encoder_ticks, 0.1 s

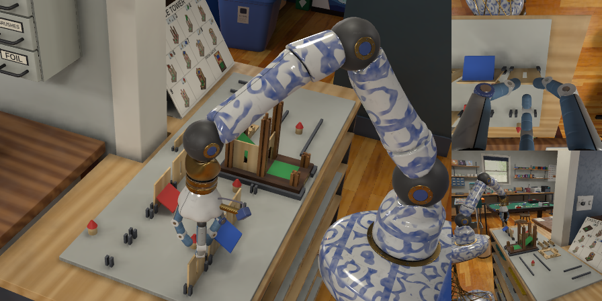R joints -10 27 33 101 -18 57 -10, 433 270 127, 2 0 -100, 49 87 1, 26, tips 0 -21 146, 18 10 146, -19 11 146. Torso joints 529. Base. Camera 36 1105 991, 32 -76 -57, -91 -41 4
1931,2358,2429,3193,1841,2691,1934,26,0,-21,146,18,10,146,-19,11,146,529,0,0,2048

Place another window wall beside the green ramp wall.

1933,2374,2427,3192,1838,2685,1926,26,0,-21,146,19,10,146,-19,11,146,529,0,0,2048
